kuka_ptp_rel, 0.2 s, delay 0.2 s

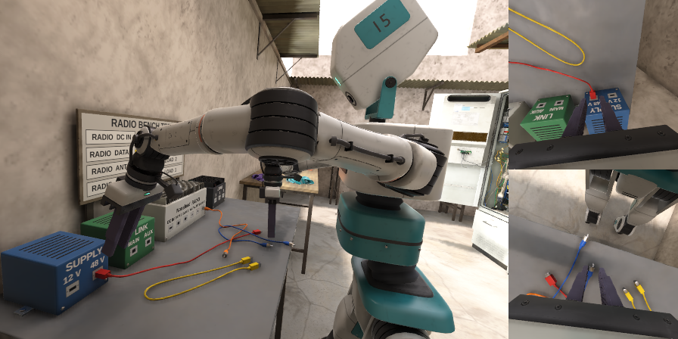R joints 70 26 -77 115 79 -101 78, 346 -63 60, -6 1 -100, -16 99 2, 27. L joints 105 46 -113 78 91 -61 32, 641 320 122, 38 -1 -92, 1 100 -1, 31. Torso joints 381. Base. Camera 230 774 397, 22 -96 -14, -97 -24 8

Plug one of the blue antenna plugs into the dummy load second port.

R: PTP_REL {A1 0.58, A2 0.88, A3 1.08, A4 -0.30, A5 3.13, A6 -0.42, A7 -18.88}
